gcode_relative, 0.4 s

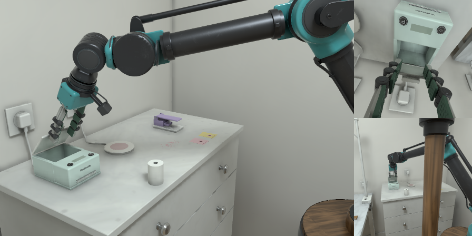R 499 782 128, 35 36 -86, -71 71 0, 47. Camera -349 679 439, 92 -23 -32, -24 -97 1

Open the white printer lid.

G91 G1 X23.5 Y23.7 Z17.0
